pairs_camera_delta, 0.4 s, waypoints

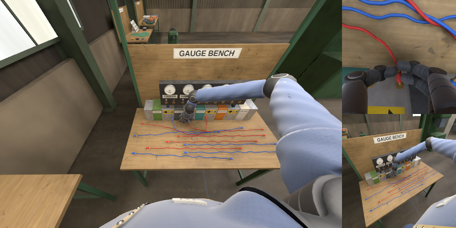R 141 64 1087, -1 44 90, -100 0 -1, 1, tips 0 -14 159, 15 4 160, -15 15 161. Base. Camera 883, 0 -68 -74

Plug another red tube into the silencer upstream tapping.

position x=-4 y=-9 z=-1 rotation rx=-0.5 ry=+0.1 rz=+0.0 grip=-1 thumb thumb_x=+0 thumb_y=+11 thumb_z=-6 index index_x=+0 index_y=-9 index_z=-5 middle middle_x=+0 middle_y=-10 middle_z=-5 | base forward=+0 left=+1 turn_left=+0.0
